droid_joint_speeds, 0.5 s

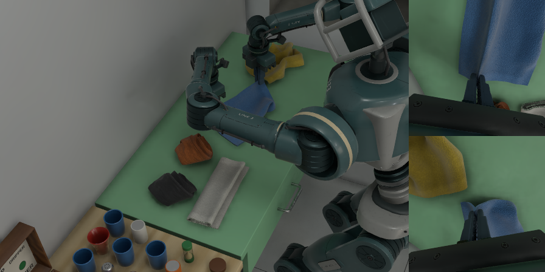R joints 85 32 -91 86 -94 86 -27, 514 -149 841, 0 -1 -100, -99 16 0, 4. L joints 91 14 -101 67 95 -81 -48, 549 60 838, 0 0 -100, -98 18 0, 4. Torso joints 318. Base. Camera -533 1157 2174, 52 -51 -68, -75 -66 -8

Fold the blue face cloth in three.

[0.16, 0.04, 0.09, 0.14, 0.13, 0.19, -0.02, 1.00, 0.23, 0.18, 0.04, 0.38, 0.13, -0.14, 0.34, 1.00, 0.000, 0.000, 0.000, 0.000]
